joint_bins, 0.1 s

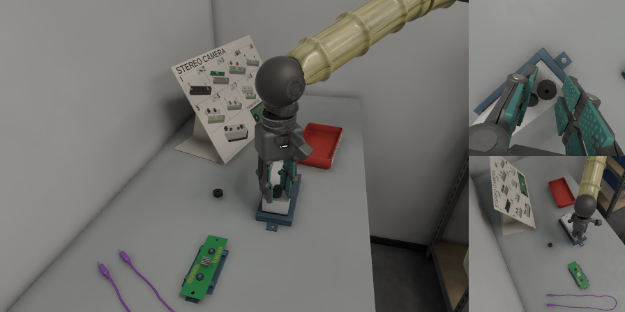R joints 120 26 57 95 -64 -71 -75, 778 -62 84, 0 0 -100, 75 67 0, 35. Torso joints 486. Camera 609 433 498, 40 -74 -54, -89 -45 -5

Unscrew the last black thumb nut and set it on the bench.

131 126 123 128 131 132 167 79 129
